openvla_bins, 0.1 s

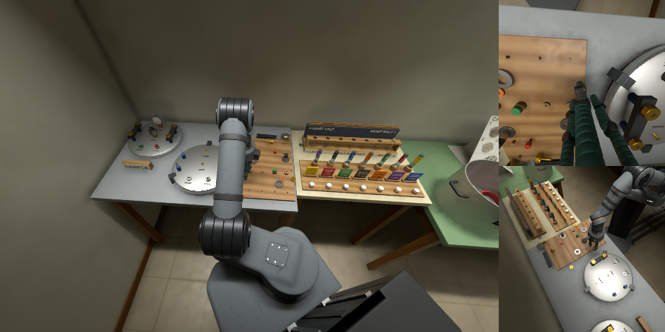R -23 38 970, 0 63 78, -76 51 -41, 36. Base. Head -28 51. Camera 833, 0 -63 -78

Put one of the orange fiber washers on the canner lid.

128 131 131 128 128 128 73 128 128 128 128 128
